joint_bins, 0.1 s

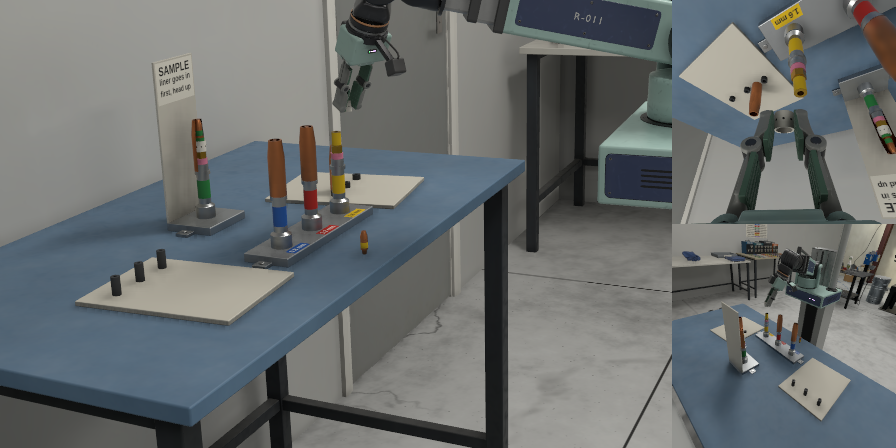R joints -24 103 22 22 -20 -87 50, 585 153 1049, 38 -20 -90, 47 88 0, 19. Torso joints 651. Camera -205 1782 1388, 43 -85 -29, -90 -44 -5

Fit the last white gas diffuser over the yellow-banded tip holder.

127 124 126 126 124 136 128 28 128
